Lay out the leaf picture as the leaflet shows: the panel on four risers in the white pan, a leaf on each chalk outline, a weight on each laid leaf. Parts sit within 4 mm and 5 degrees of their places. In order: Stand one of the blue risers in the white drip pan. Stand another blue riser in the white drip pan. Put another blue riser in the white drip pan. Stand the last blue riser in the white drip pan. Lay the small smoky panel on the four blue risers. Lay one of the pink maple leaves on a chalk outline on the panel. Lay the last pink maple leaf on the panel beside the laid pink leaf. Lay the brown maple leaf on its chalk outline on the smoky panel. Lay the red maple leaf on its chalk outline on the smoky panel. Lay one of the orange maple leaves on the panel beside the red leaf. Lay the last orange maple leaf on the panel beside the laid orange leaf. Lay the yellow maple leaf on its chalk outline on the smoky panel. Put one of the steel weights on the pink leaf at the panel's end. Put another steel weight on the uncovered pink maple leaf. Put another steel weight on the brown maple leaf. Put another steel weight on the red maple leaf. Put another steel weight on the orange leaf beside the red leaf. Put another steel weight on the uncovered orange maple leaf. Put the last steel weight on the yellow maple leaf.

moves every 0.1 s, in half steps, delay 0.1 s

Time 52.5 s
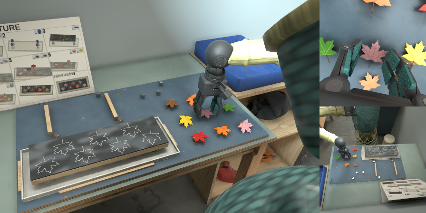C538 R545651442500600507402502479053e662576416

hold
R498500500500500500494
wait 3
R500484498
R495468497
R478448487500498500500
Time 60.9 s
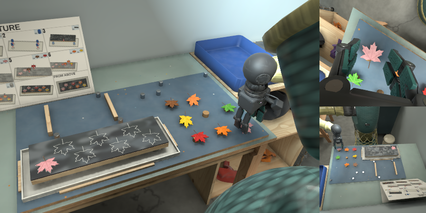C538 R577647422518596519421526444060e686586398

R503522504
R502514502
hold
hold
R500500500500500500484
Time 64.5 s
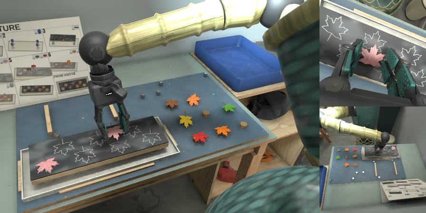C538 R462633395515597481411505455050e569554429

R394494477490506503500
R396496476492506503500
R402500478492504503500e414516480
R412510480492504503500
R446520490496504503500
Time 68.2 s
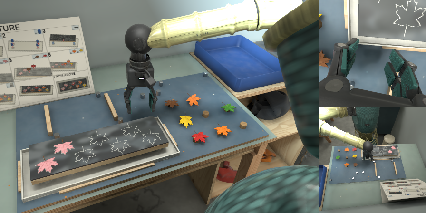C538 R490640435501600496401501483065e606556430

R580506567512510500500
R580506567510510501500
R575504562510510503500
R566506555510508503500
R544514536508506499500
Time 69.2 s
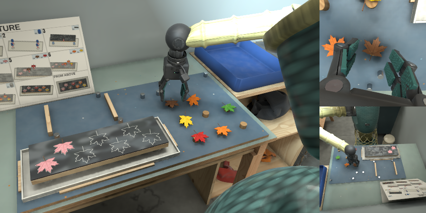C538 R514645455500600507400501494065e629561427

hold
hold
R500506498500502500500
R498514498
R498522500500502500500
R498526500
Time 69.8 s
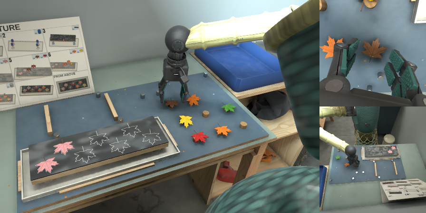C538 R514648455500600507400501495065e628562428

R500522498500502500500
R500512498
R500504500
R500502500
R500500500500500500483
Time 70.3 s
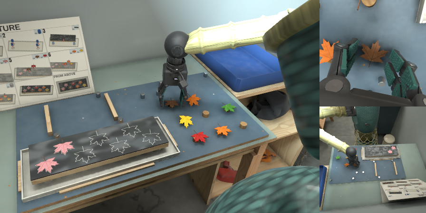C538 R514651455500600507400501496065e628563428

R500500498
hold
hold
hold
R498500500500500500494
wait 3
R500486498
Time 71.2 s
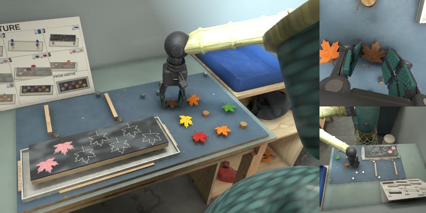C538 R514651455500600507400501496053e628563428

R497470494
R481454478500498498500
R462448459500494498500
R445462439500492500500
R435480426498490500500
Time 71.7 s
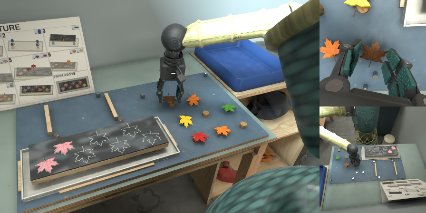C538 R508641449501600507400501493053e622557427

R430488423498490500500
R430490423498490500500
R430490421498490500500
R430490423498490502500
R430492423496488501500
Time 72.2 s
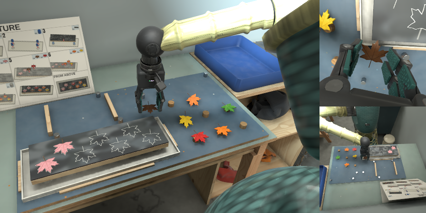C538 R489638428500600506401501483053e603550427

R432490423496488501500
R432490423498490500500
R430490421498490502500
R430490423498490502500
R430490423498490500500
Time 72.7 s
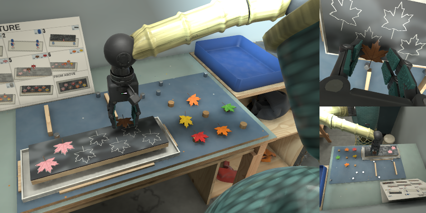C538 R470635406499600504404500473053e582545425

R430490423498490500500
R430492423498490502500
R437500428498490502500
R445508439498492500500
R466520462498494500500
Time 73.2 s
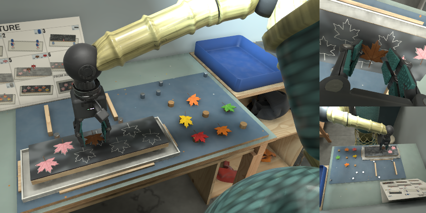C538 R451634385499600503407500464053e560544420

R488524486
R500516498
hold
hold
hold
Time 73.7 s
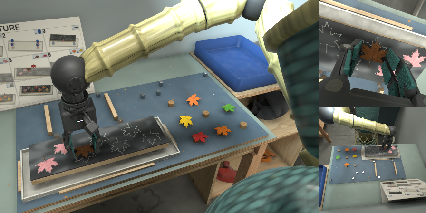C538 R448638382498600502407499462053e557546421

R500508500
R500516500500502500500
R498518500
R500514500500500500510
R500508500
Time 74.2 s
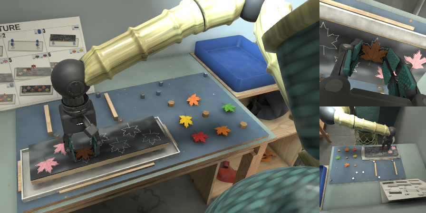C538 R448641382498600502407499463053e556547421

hold
hold
hold
hold
R504488501
R515476504
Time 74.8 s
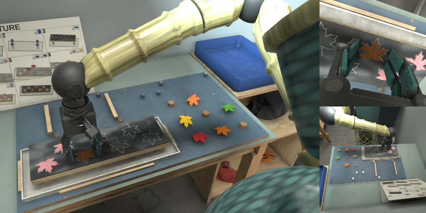C538 R448641382498600502407499463063e556547421

R544480514502498502500
R574492524
R593498529500496500500
R598500533
R598500533502496500500
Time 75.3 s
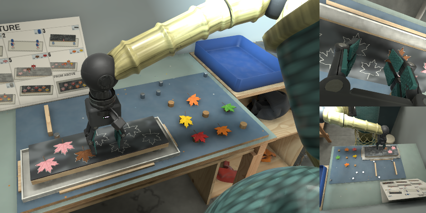C538 R468638389497600503408499461063e578546425

R600500532502496500500
R602502532502496498500
R600502532502496498500
R598500533502496500500
R598500533502496500500
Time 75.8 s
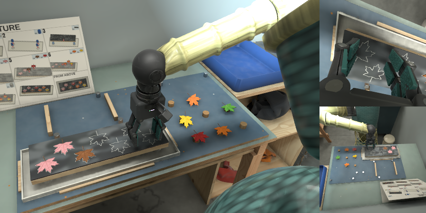C538 R496639398496600505410499457063e610549426

R600502532502496498500
R600502532502496498500
R598502535
R598502533502496500500
R591508531
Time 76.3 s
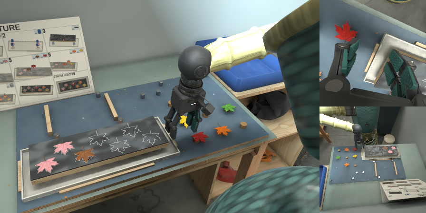C538 R524640407496600506411499454063e643558420

R579516527502498498500
R547524518
R515526506500498498500
R500516502
hold
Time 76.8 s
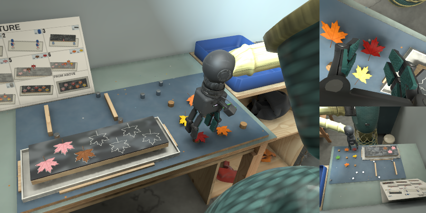C538 R535645411496600506412499452063e655565416

R500500500
hold
hold
hold
R500512502502502498500
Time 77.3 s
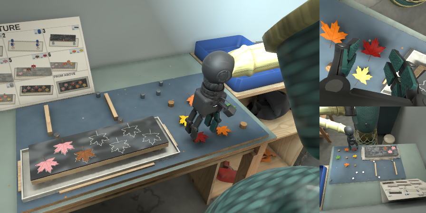C538 R535645411496600506412500452063e655565416

R500526502502504498500
R498530502
R498522500500502500500
R500512500
hold
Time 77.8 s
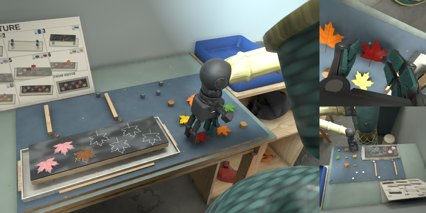C538 R535651412498600507411501454063e653566418

hold
R498498498500500500485
hold
R500500500
hold
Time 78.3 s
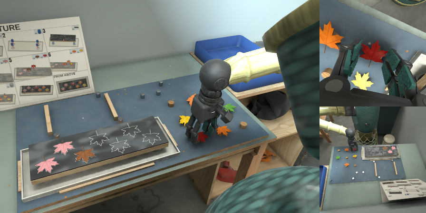C538 R535651412498600507411501454053e653566418

hold
R498500500500500500494
hold
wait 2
R498486498
R493468497e493490497
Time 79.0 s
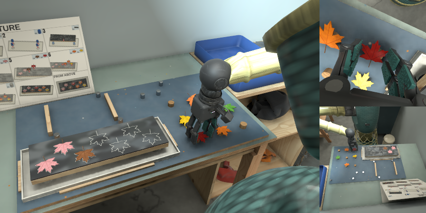C538 R535650412497600507411501454053e653566418

R467454495500500498500e469474508
R438448491498502498500
R411462486498504498500
R396480482498504498500
R392488481496502499500
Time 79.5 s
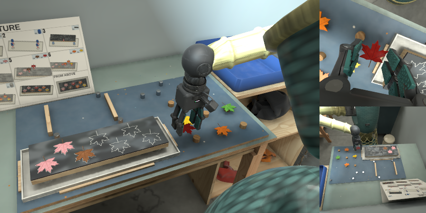C538 R516640409500600505410502456053e633555423

R393488483496502501500
R393488483496504501500
R390488481
R391490483498502500500
R393490483496504501500
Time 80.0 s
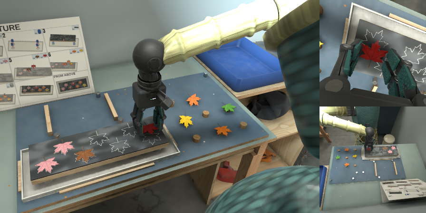C538 R486636404501600502409502458053e599547427

R393488483496504501500
R393490483496504501500
R396496482
R409504487498502502500
R442516492
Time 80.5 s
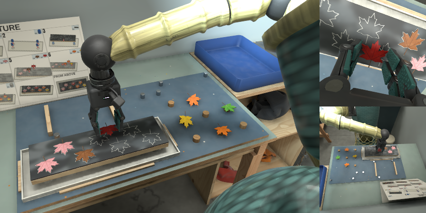C538 R458634399502600499408501461053e571547425

R477526497
R496520501
hold
hold
hold
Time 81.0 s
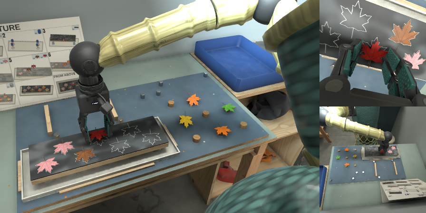C538 R455638398501600498408500461053e567549426

R502508502500502498500
R502516502
R500518500
R500514500502500500510
R500508500
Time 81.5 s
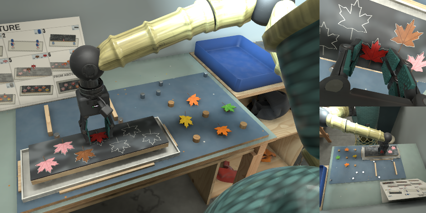C538 R455642399502600499407501462055e566551426

R500502498
hold
hold
hold
R502486500
R510472503
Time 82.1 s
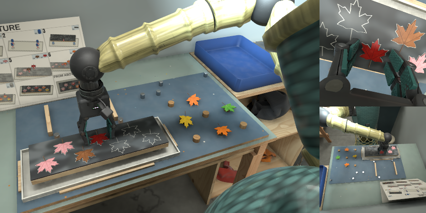C538 R455641399502600499407501462063e567550426

R537470507
R569478514500502500500
R592492519502504502500
R600502520
R602504520502502500500
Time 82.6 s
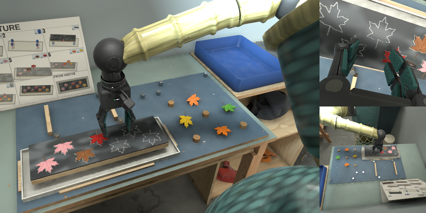C538 R474637403500600500407500464063e588548427

R602506522502504500500
R602506520
R602506522502502500500
R602506522502504500500
R602506520502504500500
